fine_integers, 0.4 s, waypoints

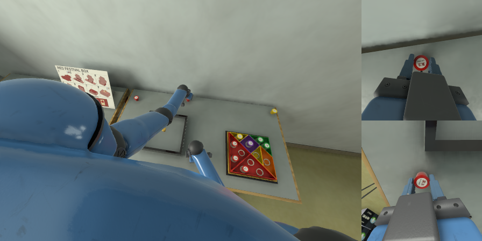R 284 32 35, 0 -1 -100, 90 43 0, 40. L 743 249 40, 50 -4 -87, -7 -100 0, 40. Base. Camera 91 27 850, 45 20 -87, 41 -91 0
28380,3196,3450,16767,26520,-72,4022,74268,24934,3975,30151,-1087,8051,4039,0,0,0

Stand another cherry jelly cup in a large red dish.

28357,3074,4164,16755,26531,-53,3799,74150,24767,4771,30151,-1097,8057,3703,-1,7,1
